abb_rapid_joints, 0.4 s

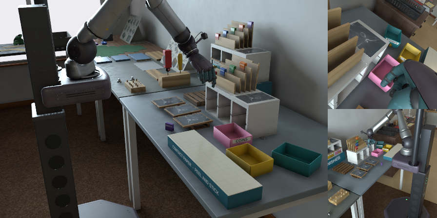R joints 38 45 50 106 92 -60 -40, 567 -93 202, 22 9 -97, 24 -97 -4, 30, tips 15 15 125, 15 78 125, 6 43 74, -10 40 66, -22 40 59. Torso joints 717. Base. Camera -104 -1332 630, 33 87 -36, 93 -36 -3
MoveAbsJ [38.3,45.0,49.5,106.1,92.0,-60.0,-40.0], vmax, fine, tool0;
g_MoveTo 30.5;
Set_thumb [15.1,15.3,124.6];
Set_index [15.2,78.1,125.3];
Set_middle [6.2,43.4,74.4];
Set_ring [-9.9,40.3,65.7];
Set_little [-21.6,39.5,59.3];
Set_torso [717.0];
Set_base [0.0,0.0,0.0];

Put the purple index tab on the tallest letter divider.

MoveAbsJ [42.1,44.9,45.8,126.6,70.9,-54.2,-21.3], vmax, fine, tool0;
g_MoveTo 30.9;
Set_thumb [15.2,15.4,124.6];
Set_index [15.2,79.1,125.4];
Set_middle [6.2,43.4,74.5];
Set_ring [-10.0,40.7,64.9];
Set_little [-21.4,39.5,59.4];
Set_base [0.0,0.1,0.0];
